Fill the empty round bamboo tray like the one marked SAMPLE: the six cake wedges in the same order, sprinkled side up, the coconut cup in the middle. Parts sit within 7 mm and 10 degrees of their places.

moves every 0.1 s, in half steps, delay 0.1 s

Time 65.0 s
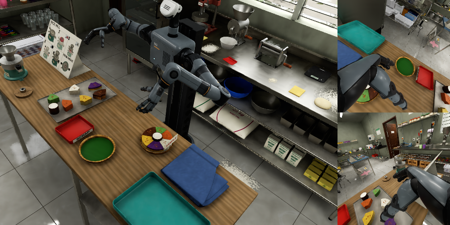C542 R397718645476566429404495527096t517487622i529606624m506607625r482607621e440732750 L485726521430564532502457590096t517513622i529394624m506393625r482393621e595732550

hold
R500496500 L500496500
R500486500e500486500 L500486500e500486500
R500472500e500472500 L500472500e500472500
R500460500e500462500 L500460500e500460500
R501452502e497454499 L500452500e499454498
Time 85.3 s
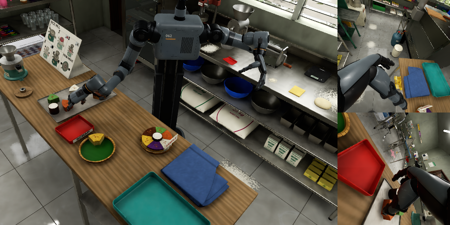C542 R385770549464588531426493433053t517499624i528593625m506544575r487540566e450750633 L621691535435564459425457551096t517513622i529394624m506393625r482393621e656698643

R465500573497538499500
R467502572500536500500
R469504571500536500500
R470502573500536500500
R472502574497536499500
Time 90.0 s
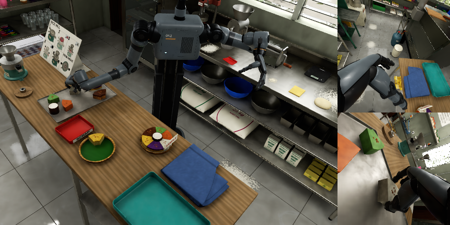C542 R365788613508591542406493533034t516510623i526577625m506544569r487540561e456751640 L621691535435564459425457551096t517513622i529394624m506393625r482393621e656698643

R500482500
R500466500i499486498m500500497r500501498
R500450500
R501446485500498500500e485496499
R504454460500492500500m500501498r500501499
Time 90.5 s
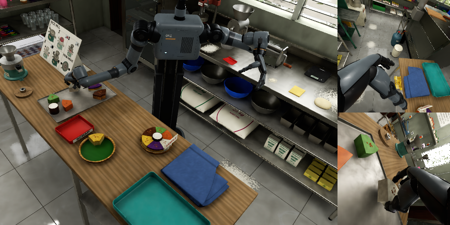C542 R365780613508591542406493533034t516510623i526578625m506544565r487541558e455750640 L621691535435564459425457551096t517513622i529394624m506393625r482393621e656698643

R507464433500484500500
R511472409500480500500
R513478397499480498500
R515482396500478500500
R517486398500478500500
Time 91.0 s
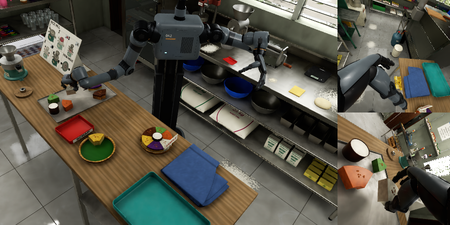C542 R367771591501591542402493517035t516510623i526578625m506545563r487542557e450750632 L621691535435564459425457551096t517513622i529394623m506393625r482393621e656698643

R521488396500478500500e485494454
R523490395500478500500
R524492399500478500500
R528494398497478499500
R530494397497478499500
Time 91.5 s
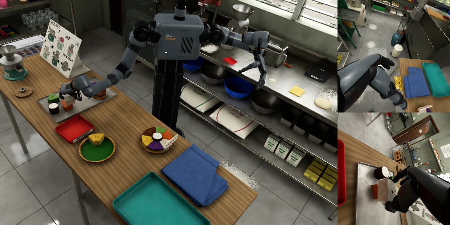C542 R372769565493590542400493499035t516510623i526578625m506545563r487542557e447748618 L621691535435564459425457551096t517513622i529394623m506393625r482393621e656698643

R533496398498478501500
R535496399498478501500
R538498401500478500500
R540498402500478500500
R545500404498478501500
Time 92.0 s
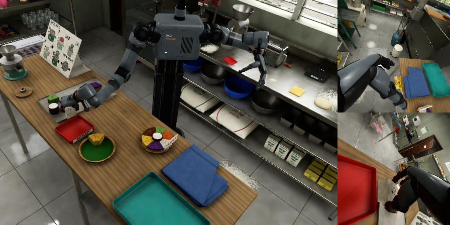C542 R382768535484590540403493476035t516510623i526578625m506545563r487542557e448745604 L621691535435564459425457551096t517513622i529394624m506393625r482393621e656698643

R547502408497478499500
R551504407499478498500e509482454
R553502408498478501500
R555504413498478501500
R560508414497478499500
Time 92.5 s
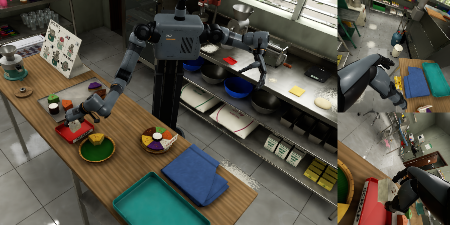C542 R394769511477590536409493459035t516510623i526578625m506545563r487542557e451741590 L621691535435564459425457551096t517513622i529394624m506393625r482393621e656698643

R562510415499478498500
R566512418500478500500
R562514426498480501500
R557516436497482499500
R546518453497484499500
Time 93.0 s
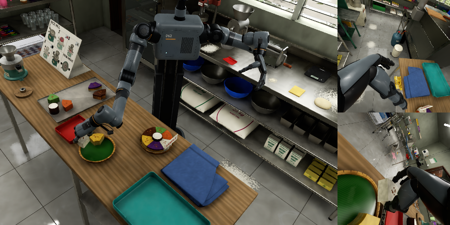C542 R412772486470590530420493440035t516510623i526578625m506545563r487542557e459734577 L621691535435564459425457551096t517513622i529394624m506393625r482393621e656698643

R531516469497490499500
R517512483499494498500
hold
hold
hold
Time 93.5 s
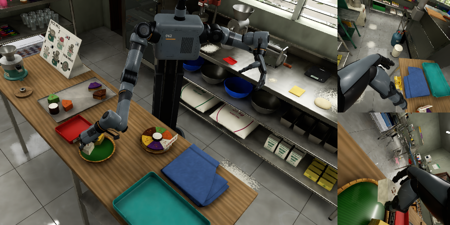C542 R418776480469591527425494434035t516510623i526578625m506545563r487542557e462731573 L621691535435564459425457551096t517513622i529394624m506393625r482393621e656698643

hold
R501512502496502501500
R499526503494502502500
R498532501
R500532500
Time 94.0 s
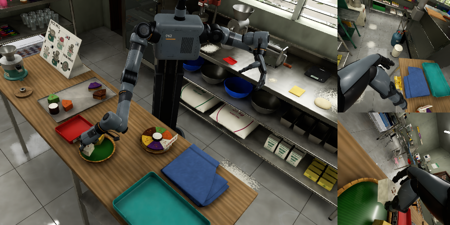C542 R418779480468591525424491435035t516510623i526578625m506545563r487542557e462732573 L621691535435564459425457551096t517513622i529394623m506393625r482393621e656698643

R500528500
R500524500
R499518498
R499514498
R499510498
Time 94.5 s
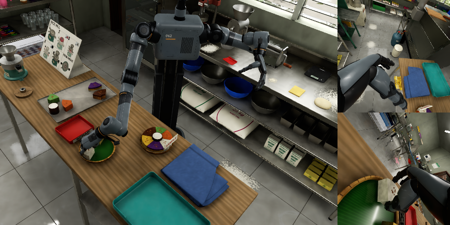C542 R418787480468591525424492435035t516510623i526578625m506545563r487542557e463731572 L621691535435564459425457551096t517513622i529394624m506393625r482393621e656698643

R499506498
Rt503515499r500501499
hold
hold
Rt501507500i499492499
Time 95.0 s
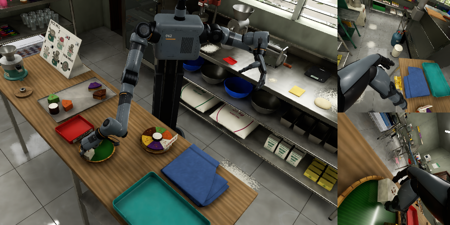C542 R418788480468591525424491435035t517510623i526578625m506545563r486543556e463730572 L621691535435564459425457551096t517513622i529394624m506393625r482393621e656698643

Rt499500500i500499500r500499501
Rt499499500i500501500
Rt500499500i500502500
Rt500498500i500502500
Rt500498500i500503500
Rt501495500i501507500m500499504r500499503
Rt501498500m500498507r500499505
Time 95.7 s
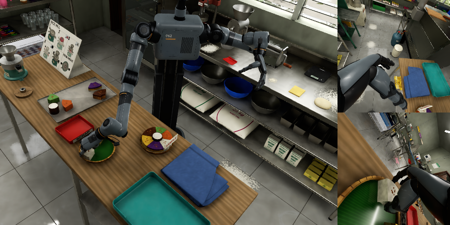C542 R418788480468591525424491435040t516507623i527581625m506545563r487542557e463730572 L621691535435564459425457551096t517513622i529394624m506393625r482393621e656698643

Rm500498507r500499505
Rt500501500i500501500m500500506r500499506
R498496501t500495500i501506500m500501505r500500505
R500486500
R501472502
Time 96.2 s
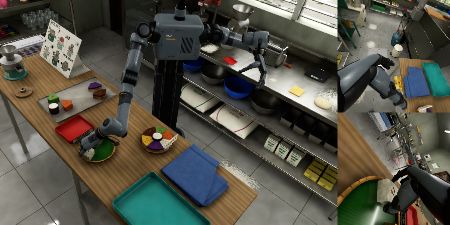C542 R418787480468591525424491435048t517503624i527590625m506544573r487540566e463730572 L621691535435564459425457551096t517513622i529394623m506393625r482393621e656698643

R501460502m500500501r500500501
R489454511499502498500
R472456528497506497500
R454464547496508495500
R439472565495508491500
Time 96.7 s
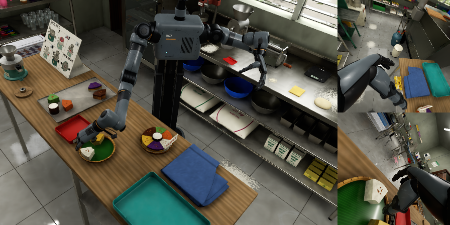C542 R414776484470592524422492437052t517500623i528592625m506544575r487540567e461733576 L622691535435564459425457551096t517513622i529394623m506393625r482393621e656698643

R431478577493508492500
R430484582493510492500
R435488584493510492500
R438490585493510492500
R438494587493510492500
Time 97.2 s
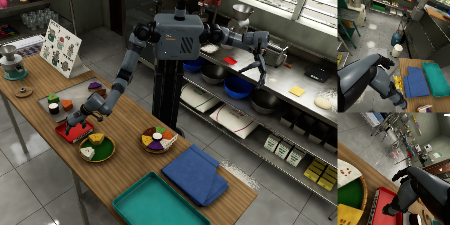C542 R396771505480596519417493445052t517500623i528592625m506544575r487540567e453742592 L621691535435564459425457551096t517513622i529394624m506393625r482393621e656698643

R441496588493510492500
R444498591493510492500
R447498592493510494500
R449500593493510494500e490510566
R452502595491510493500
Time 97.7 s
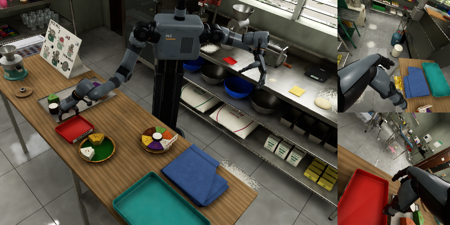C542 R380771530488598513412495453052t517500623i528592625m506544575r487540567e449748609 L621691535435564459425457551096t517513622i529394623m506393625r482393621e656698643

R455504596491510493500
R457508597491510493500
R460510598491510493500
R462512598492510495500
R467514594492508495500
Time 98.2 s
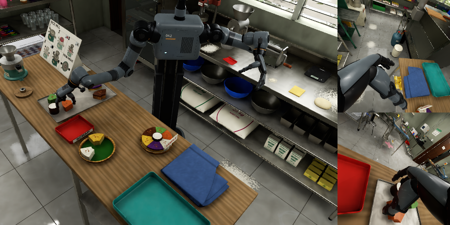C542 R369773556495600505408498462052t517500623i528592625m506544575r487540567e450750627 L621691535435564459425457551096t517513622i529394624m506393625r482393621e656698643

R471516583493508494500
R479518563494506496500
R484518542497504499500
R490514525497504499500
R497506510
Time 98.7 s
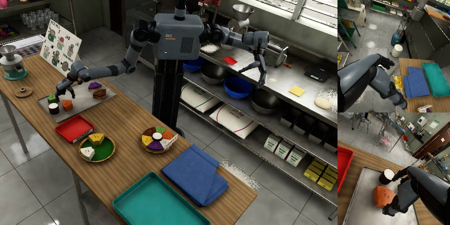C542 R362777574499600499406499467052t517500623i528592625m506544575r487540567e453750638 L621691535435564459425457551096t517513622i529394624m506393625r482393621e656698643

hold
hold
R500516500
R500532500
R500540500
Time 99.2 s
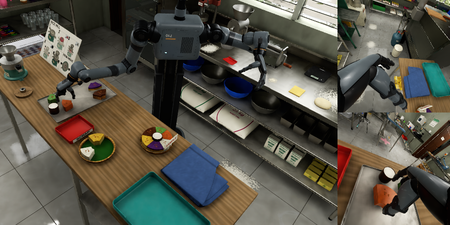C542 R362780575499600499405499468052t517500623i528592625m506544575r487540567e454750638 L621691535435564459425457551096t517513622i529394623m506393625r482393621e656698643

R502540499t500503500i500498500
R503532501t500505500i500496500
R500520500501500502500t500505500
R500510500t500505500i500496500
R500504500t500505500i500496500
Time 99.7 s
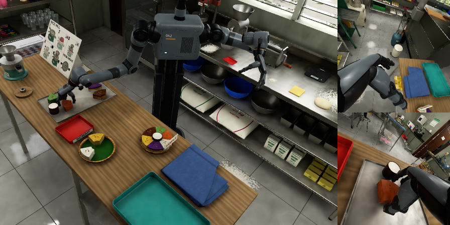C542 R362788574499600499405499468046t517504623i527589625m506544575r487540567e456751638 L621691535435564459425457551096t517513622i529394624m506393625r482393621e656698643

Rt500505500i500496500
Rt500504500i500496500
Rt500504500i500496500
Ri500496500
Rt500498500i500495500
Ri500495500
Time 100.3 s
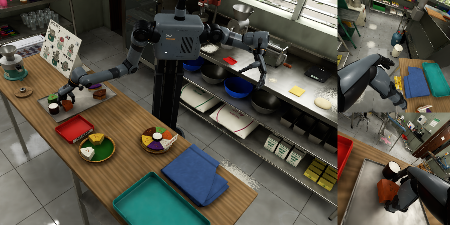C542 R362788575499600499405499468036t517510623i527582625m506544575r487540567e456751638 L621691535435564459425457551096t517513622i529394624m506393625r482393621e656698643

Rt500503500i500497500
Rt500510500i499493499m500500497r500500497
R500498500t501515499i499488498
R500488500t501514499i499487498m500500497r500500497
R500474500t502515499i499485498m500500497r500500497
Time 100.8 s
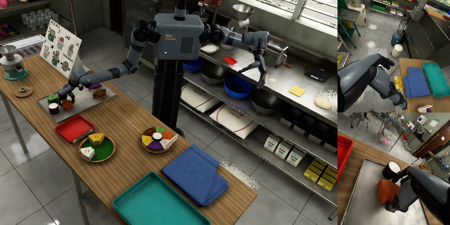C542 R362788575499600499405499468034t516511624i526579625m506544573r487540565e456751638 L621691535435564459425457551096t517513622i529394623m506393625r482393621e656698643

R500458500m500500497r500500497e486496507
R501444497500498500500m500500497r500500497
R507436485500490500500t502516499m500500497r500500497
R513436465500478500500
R523442440500470500500t502516498m500500497r500501497
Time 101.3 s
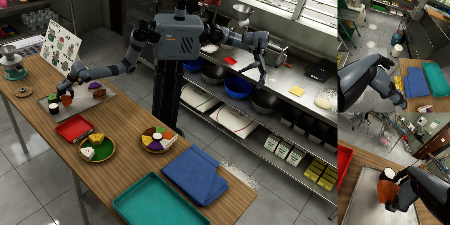C542 R363776573499600499406498465034t516511624i526579625m506544568r487541560e452750639 L621691535435564459425457551096t517513622i529394623m506393625r482393621e656698643

R533450417499466498500
R540462406501464497500t503515498m500500497
R543472403500464500500m500501498r500501499
R547480403500464500500
R550486405500464500500
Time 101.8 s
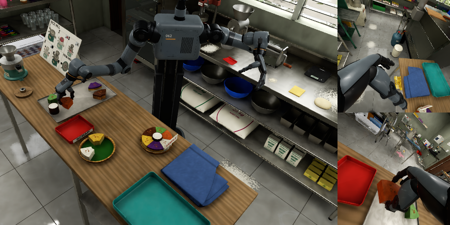C542 R372764551499600499422499437034t516511623i526579625m506544564r487542557e445748632 L621691535435564459425457551096t517513622i529394623m506393625r482393621e656698643

R552492406498464501500
R555496407497464499500
R559500407499464498500
R558502410500464500500
R563506411498464501500
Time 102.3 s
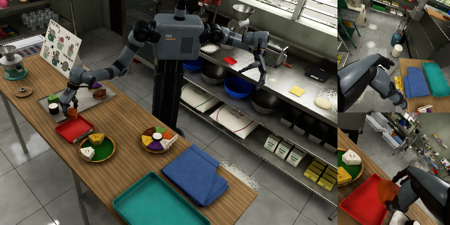C542 R387763525500600499448499415034t516511623i526579625m506545564r487542557e440745619 L621691535435564459425457551096t517513622i529394623m506393625r482393621e656698643

R564508414497464499500
R569510417499464498500
R570512418500464500500
R573516422498464501500
R575518425497464499500
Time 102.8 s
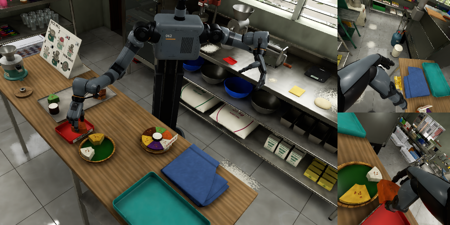C542 R405765501500600500480500402034t516511623i526579625m506545564r486542557e439742605 L621691535435564459425457551096t517513622i529394623m506393625r482393621e656698643

R578522428499464498500
R577524431497464499500
R571526439497468499500
R560524454500474500500
R546522468500480500500
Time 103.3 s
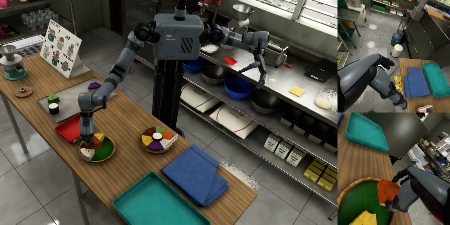C542 R426772482501600499513499401034t516511623i526579625m506545564r487542557e443737591 L621691535435564459425457551096t517513622i529394624m506393625r482393621e656698643

R531518480497486499500
R514508491
R504500499500498500500
hold
hold
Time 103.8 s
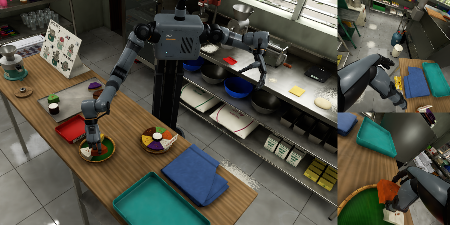C542 R433776477501600499525499403034t516511623i526579625m506545564r487542557e445735586 L621691535435564459425457551096t517513622i529394624m506393625r482393621e656698643

R498512501499502496500t504515499
R496524500499506496500
R496530500499508498500
R496530500497508499500
R496528500498508501500
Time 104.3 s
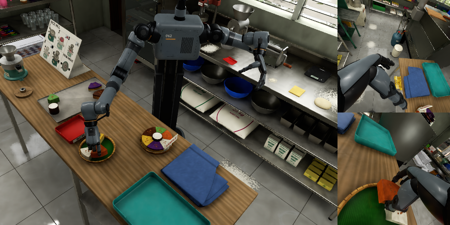C542 R432779476503600498522498402034t518511624i526579625m506545564r487542557e446736586 L621691535435564459425457551096t517513622i529394624m506393625r482393621e656698643

R496524500500510500500
R497518497500510500500
R496514495500510500500
R497510497500508500500
R499504498t501515498
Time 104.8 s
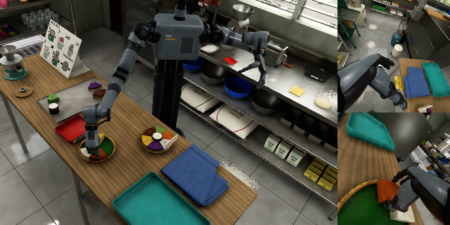C542 R431786476503600498513497401034t518511624i526579625m506545564r487542557e448737586 L621691535435564459425457551096t517513622i529394623m506393625r482393621e656698643

R500502500500502500500
hold
hold
R500500500t502511499i499489498
Rt501504500i500496500
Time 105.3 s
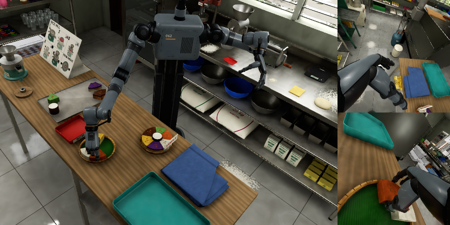C542 R431788475503600498510497401034t517511623i526579625m506545564r487542557e448737586 L621691535435564459425457551096t517513622i529394624m506393625r482393621e656698643

Rt500499500i500501500
Rt500499500i500501500
Rt500498500i500502500
Rt500498500i500502500
Rt500495500i500506500m500500502r500499501
Rt500496500m500499505r500499505
Rt500498500m500498507r500498506
Ri500501500m500499507r500498506
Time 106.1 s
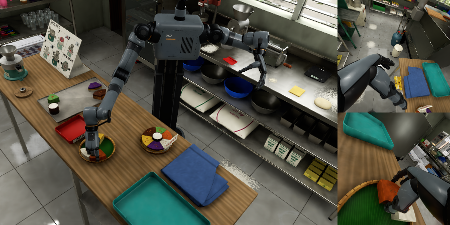C542 R431788475503600498510497401043t516506623i527586625m506545566r487541558e448737586 L621691535435564459425457551096t517513622i529394624m506393625r482393621e656698643

R500498500t500498500i500503500m500500506r500499505
R500490500t500494500i500506500
R500478500r500501502
R499466503m500500501
R498456505r500500501
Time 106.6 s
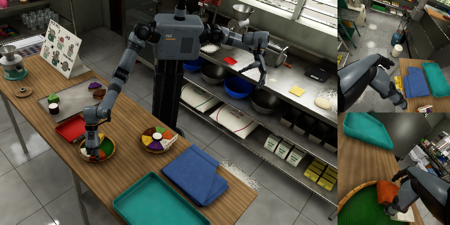C542 R431785475503600498510497401050t516501623i528592625m506544574r487540566e448737586 L621691535435564459425457551096t517513622i529394624m506393625r482393621e656698643

R492456524500496500500
R484460549500494500500
R474470574500492500500
R470476590502490499500
R468482597502488499500
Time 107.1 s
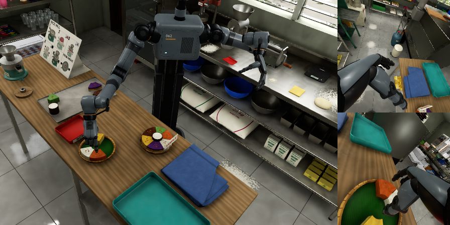C542 R428775485502600497514497401052t516499623i528593625m506544575r487540567e443740595 L622691535435564459425457551096t517513622i529394624m506393625r482393621e656698643

R469486599502488499500
R473492600502488499500
R476494601502488499500e492510582
R476496603502490499500
R476496603502490499500
